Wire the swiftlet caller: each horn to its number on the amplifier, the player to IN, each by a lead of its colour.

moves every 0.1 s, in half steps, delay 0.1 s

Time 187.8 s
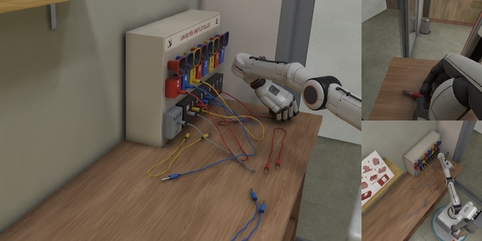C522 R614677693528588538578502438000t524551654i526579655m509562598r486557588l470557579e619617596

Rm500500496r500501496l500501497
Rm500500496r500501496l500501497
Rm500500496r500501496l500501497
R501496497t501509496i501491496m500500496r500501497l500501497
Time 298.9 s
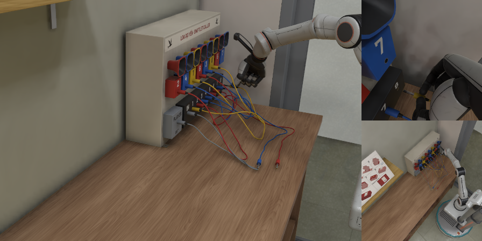C522 R564659725453588501535518592000t524551654i526579657m509564588r485561579l469559572e640571608

R478498506t501507497i501494497
R486496502t501505498i501495498
hold
hold
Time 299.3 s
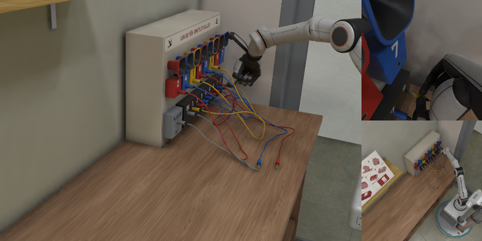C522 R560659726454589500535518592000t525551654i526579657m509564589r485561579l469559572e638574609

hold
Rt501506497i501494497
R498496501t502510495i502491495r500500501
R495496503502498499500i502490495
R492496502t502512495i502489495
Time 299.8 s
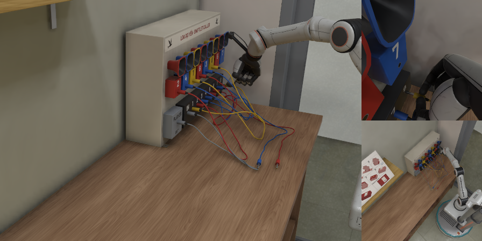C522 R560658727454589500534517592000t525551654i526579657m509564589r485561580l469559572e637574609

R492496502501498502500r500500499
R490496503t502513494i502488494
R489496501t502515493i502486492
R488496499t503517491i503484490
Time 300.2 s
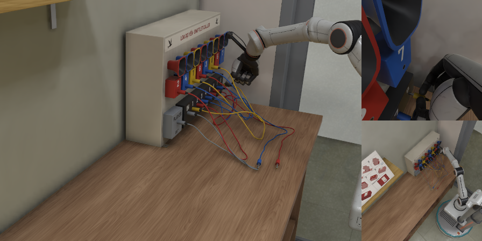C522 R558658728453588500533517593000t524552655i526579658m509564589r486561579l469559572e637576610

R491496500t503519490i504481489
R489496501t504522488i505479487
R488496499t504524486i505477485
R490498498
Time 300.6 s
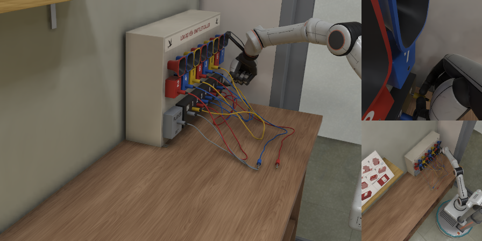C522 R556658728453588500533517593000t524552655i526579658m509564589r486561579l469559572e636577611

hold
hold
hold
hold
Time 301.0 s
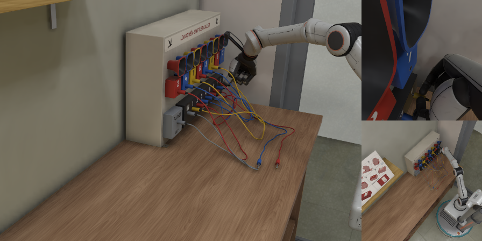C522 R556658728453588500534517593000t524552655i526579658m509564589r486561579l469559572e635577611

hold
hold
hold
R495496498
R491496500501498502500
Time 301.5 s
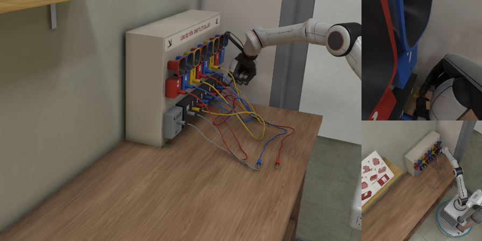C522 R556658728453588500534517593000t524552655i526579658m509564589r486561579l469559572e635577611

R488496499
R488496499502498504500
R487496500
R487496500502496504500
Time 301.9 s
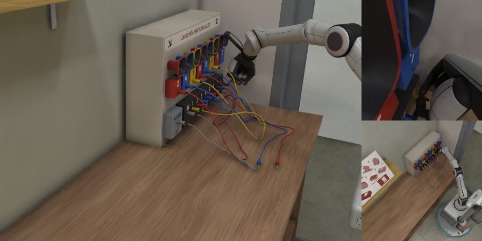C522 R555659729452588500533518593000t524552655i526579658m509564589r486561579l469559572e635578611

R485496501
hold
R487494500503498501500t504523488
hold
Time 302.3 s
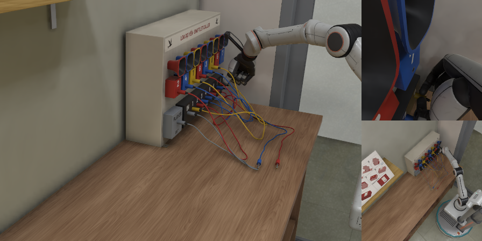C522 R554659729451587500532518593000t523552654i526579658m509564589r486561579l469559572e635578611

hold
R497496499t503514493i503485491
R505496497t501502499i501497499
R507492497t500499500i500501500
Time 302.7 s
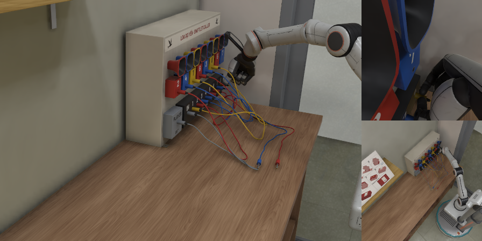C522 R554658729450587501531517593000t522552654i526579658m509564589r486561579l469559572e636577611

R508486494t500498500i500502500
R511472490500492500500t500497500i500502500
R515458486500484500500t500497500i499502500
R521444474502474499500t501493500i499508499m500499505r500498503l501498503
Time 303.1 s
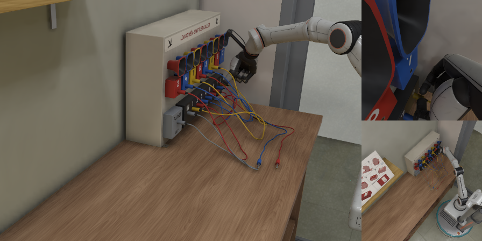C522 R556653727450587498526517595003t522549654i525582658m509564589r486561579l469559572e638574610

R523438460504468498500i499508499m500499508r500499505l500498505
R526440448503466501500t501496500m500500508r500496507l501496506
R525446437503464501500t501499500i500502499m500500508r500498508l501499507
R525456431503464501500m500499507r500499507
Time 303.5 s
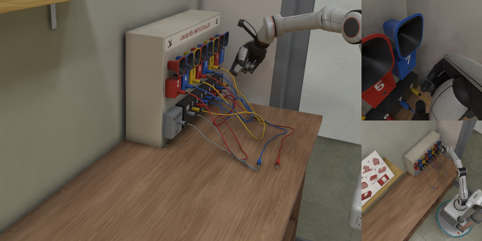C522 R561641716452587488501514599012t523543654i525590657m509563599r486557588l469555579e646563602

R524462424502464499500m500498505r500501505l500501504
R522470421500464500500m500500503r500500503
R519474415501464502500i500499500l501500502
R519480415501464502500
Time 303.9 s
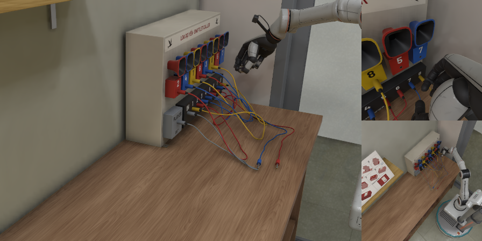C522 R566634699457588478475511596011t524543654i525590656m509562605r486557593l469556584e654554592

R519484414500464500500r500500501l501499501
R517492410498462501500
R516496408499462503500
R514500409499464503500m500500501
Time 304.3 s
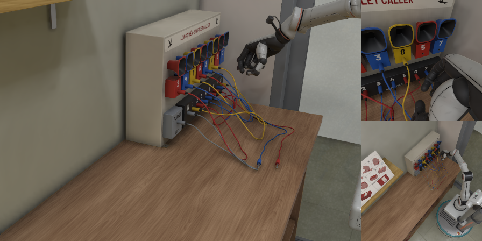C522 R570632679463588469450509586011t524543654i525590656m509562605r486557594l470555585e659548583

R513504407498464501500
R511510406498464501500
R511512406499464503500
R511516406499462503500
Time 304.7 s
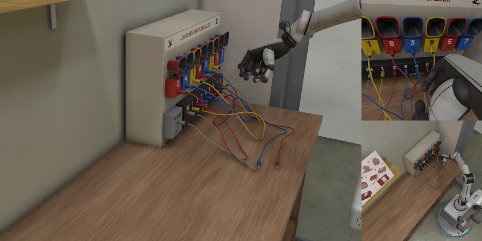C522 R573634659471588462429507570011t524543654i525590656m509562605r486557594l470555585e662545576

R508520405498462501500
R505526404498462501500
R504528405499462503500
R504532407498464501500
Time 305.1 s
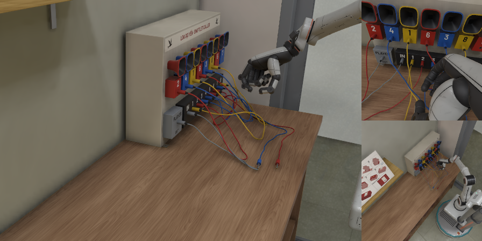C522 R575639638481588456412505548011t524543654i525590656m509562605r486557594l470555585e664543571

R505534409498464501500
R503538408496464502500
R502542411496464502500
R500546411496464502500
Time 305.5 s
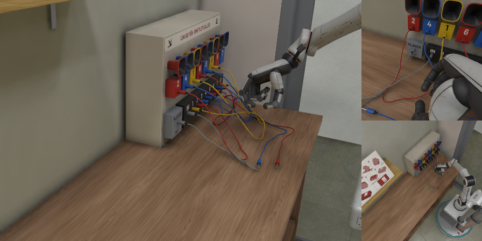C522 R576647619492588452403504523011t524543654i525590656m509562605r486557594l470555585e663543569

R499548414497464504500
R496548418497464504500
R497550419498464501500
R497550428498464501500
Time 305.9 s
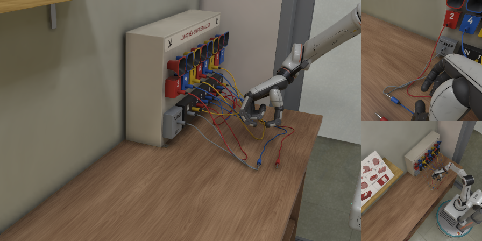C522 R576658601504587452400502496011t524543654i525590656m509562605r486557594l470555585e659544571

R496548440496466502500
R498538459496474502500
R500524476496482502500
R500510491498490501500
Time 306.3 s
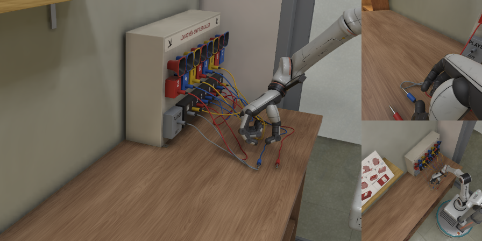C522 R576666592512587452403500475011t524543654i525590656m509562605r486557594l470555585e653547576

R501502497
R502498499
hold
R502500499500502500500
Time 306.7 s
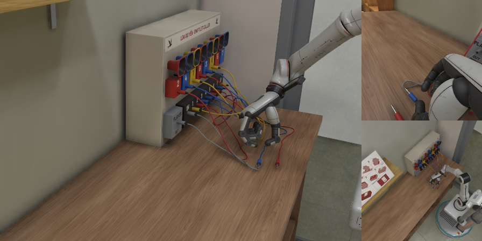C522 R576666591513587452404500474011t524543654i525590656m509562605r486557594l470555585e652547576

R499506494499512498500
R498512486501522497500
R497514479501528497500
R497516479500532496500
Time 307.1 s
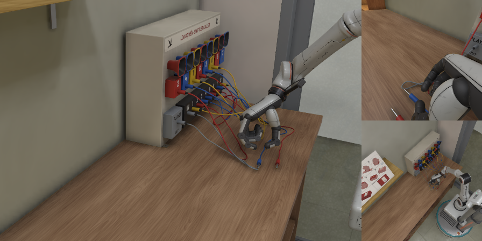C522 R575669588508586450401502487011t524543654i525590656m509562605r486557594l470555585e654546573

R497522479502532495500
R498528481502528495500
R499532489501518497500
R501532497
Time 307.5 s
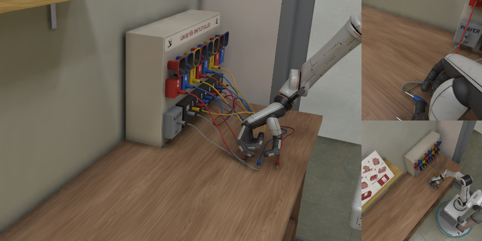C522 R574675585502586449400506507011t524543654i525590656m509562605r486557594l470555585e656545570

R502520499
hold
hold
hold
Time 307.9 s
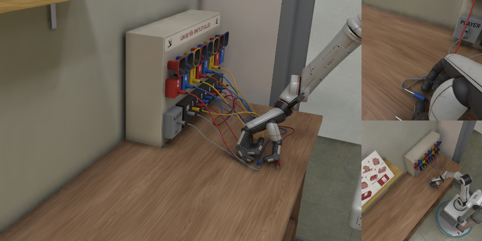C522 R574677585501586449400506508011t524543654i525590656m509562605r486557594l470555585e655545571

hold
R500498500t500502500i500498500
Rt500505500i500495500
R500498500503500501500
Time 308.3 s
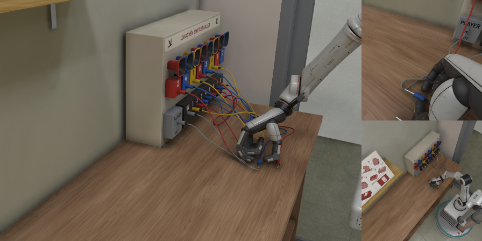C522 R574677585501586450400506508008t524546654i525588657m509562605r486557594l470555585e655545571

Ri500495500
Rt500502500i500495500
Rt500502500i500495500
Rt500503500i500495500
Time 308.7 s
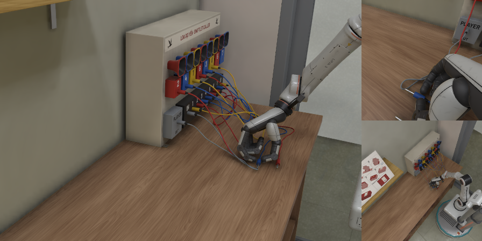C522 R574677585501587451400506508001t524549654i526582657m509562605r486557594l470555585e655545570

Rt500504500i500495500
Rt500499500i500499499
Rt501501499i501497498m499500499r500500499l500500499
Rt501504498i501495497m500499495r500500496l500500497
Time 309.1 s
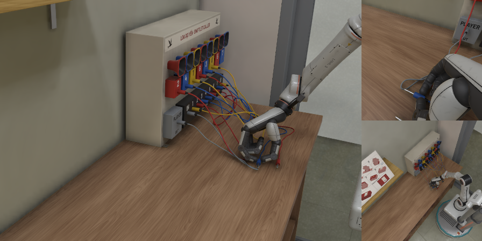C522 R574677585501587451400506508000t524550655i526579657m509562605r486557594l470555584e655545570

Rt501507497i501494497l501501496
Rm500500495r500500496l501501496
R501496502t501505498i501496498m500500495r500500496l501501496
R501478511500506500500t501506498i501495498r500500496l501501497
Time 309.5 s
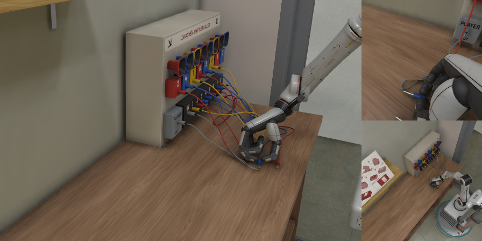C522 R574677585501587451400506508000t524550654i526578656m509562598r486557588l470556579e655545570

R502458523500514500500m500500496r500501496l500501497
R508440540500522500500t501507497i501494497m500500496r500501496l500501497
R514430558500528500500t501508496i501493496m500500496r500501496l500501497
R518428569501530502500t501509496i501491496m500501496r499501496l500501497
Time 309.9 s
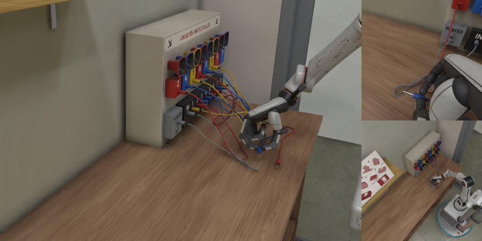C522 R574665594493587451403505524000t524551655i526579657m509562593r486558583l470558575e664542564

R522434574500528500500t502511495i502490495r499501497
R524436579500528500500t502512494i502489494m500502498r499502498l500501498
R525440581500528500500t502513494i503488493m500502498
R526444583500528500500i502488493r500502499
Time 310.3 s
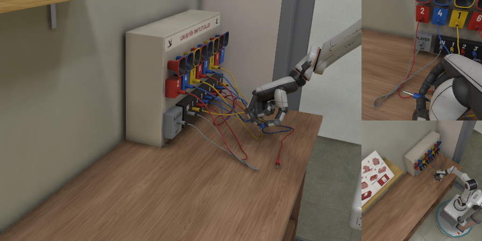C522 R579651611481587454411505544000t524551655i526579657m509564589r486560580l469559572e670541558

R525448585502528499500
R524452588502530499500
R523452589502530499500
R521454590502530499500
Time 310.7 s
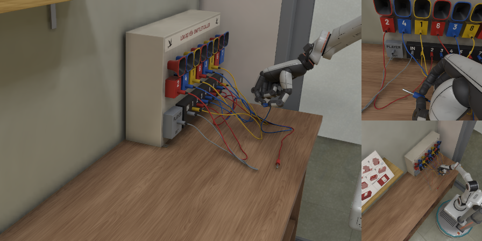C522 R583640630471587459423504563000t525551654i526578657m509564589r486561580l469559572e672541556

R521458590502530499500
R519460591503532501500
R515464592503532501500
R512466594502534499500
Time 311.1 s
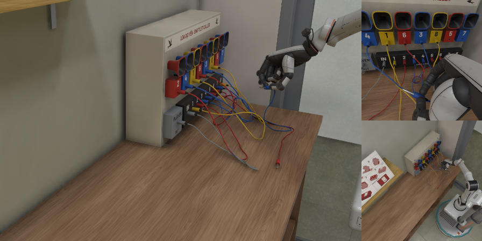C522 R586632651462587467440504580000t525551654i526578657m509564589r486561580l469559572e671541559

R510470595504536498500
R507472594504536498500
R503476594503536501500
R496480593504536500500
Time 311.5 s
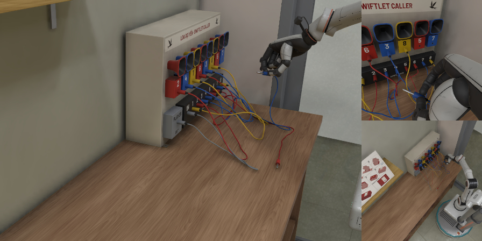C522 R588626673456587479463504593000t525551654i526578657m509564589r486561580l469559572e669542565

R492484590504536498500
R487488588504536498500
R483492586504536500500
R477498582504536500500
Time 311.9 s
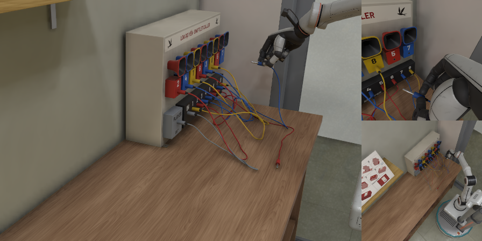C522 R585623693452587492489503599000t525551654i526578657m509564589r486561580l469559572e665544574

R470502581504536500500
R462508578504536498500
R458512571504536498500
R450520568504536500500
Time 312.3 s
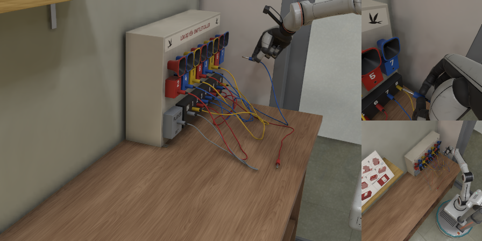C522 R578625711453588505515502599000t525551654i526578657m509564589r486561580l469559572e656550585

R443526562504534500500
R446526550504526498500
R458520533504518498500
R476510516503510501500
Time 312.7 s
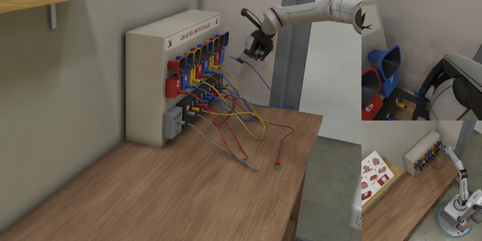C522 R567630723455588515534501594000t525551654i526578657m509564589r486561580l469559572e645558595

hold
hold
hold
hold
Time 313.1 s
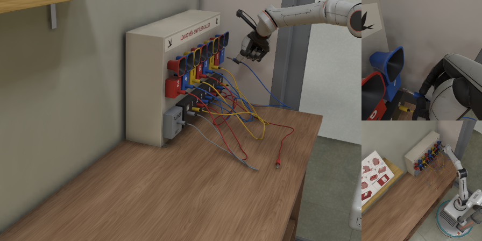C522 R566630724455588517536501593000t525551654i526578657m509564589r486561580l469559572e645559596

hold
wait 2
R501498497
hold
hold
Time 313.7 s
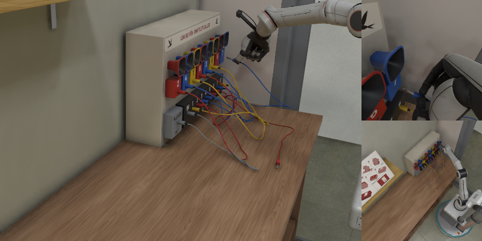C522 R566631724455588517536501593000t525551654i526578657m509564589r486561580l469559572e645559596

hold
R498496501497500488500
R496496502491500477500
R494496501490500474500
R495496503493500477500
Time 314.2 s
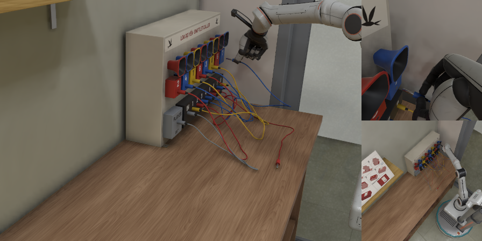C522 R566631724467594512536501593000t525551654i526578657m509564589r486561580l469559572e640564600

R488496503496500487500
R482498504
R478498506
R481498507
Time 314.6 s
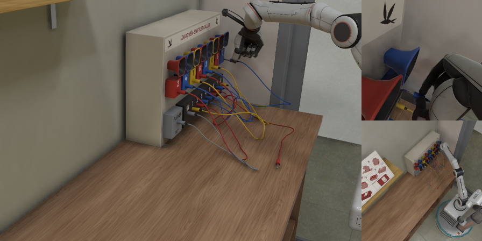C522 R562630725473596510536500593000t525551654i526578657m509564589r486561580l469559572e635570604

R488498503
hold
hold
hold
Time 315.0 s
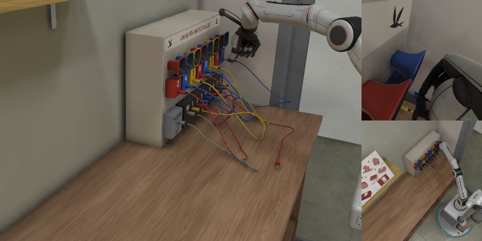C522 R561631726473596510536500593000t525551654i526578657m509564589r486561580l469559572e634572605

R496496500
R492496502
R490496503503500501500
R492496502504498503500
R496498500505496511500
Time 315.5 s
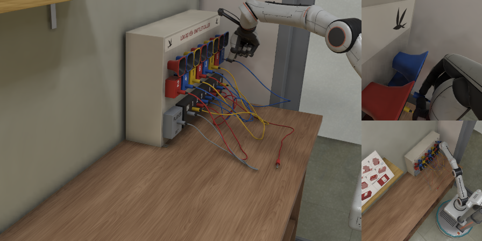C522 R559630727472595511536500593000t524552654i526578657m509564589r486561580l469559572e633573605

R499498498506496517500
R503496496507496519500
R504496498508496516500
R504496498505498511500
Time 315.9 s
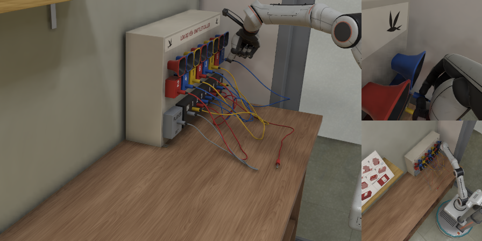C522 R558631727461591514533500594000t524552655i526578657m509564589r486561580l469559572e638566602

hold
hold
hold
hold
hold
